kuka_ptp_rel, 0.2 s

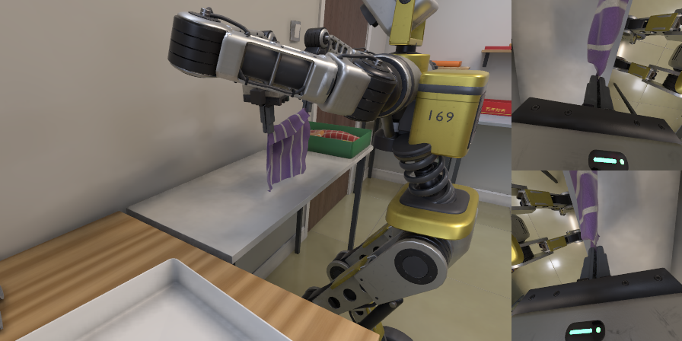R joints 95 41 -73 123 -74 95 -7, 328 -92 247, -1 17 -99, 100 4 0, 3. L joints 112 51 -96 129 -70 80 -11, 321 129 223, 0 -17 -98, -100 -3 0, 2. Torso joints 335. Base. Camera -150 805 413, 57 -75 -35, -79 -61 1

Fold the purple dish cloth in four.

R: PTP_REL {A1 -0.51, A2 5.75, A3 1.61, A4 1.98, A5 1.55, A6 1.25, A7 -3.40}
R: GRIP(3.9)
L: PTP_REL {A1 -0.10, A2 -5.90, A3 0.98, A4 -1.15, A5 0.08, A6 -1.23, A7 4.66}
L: GRIP(0.0)
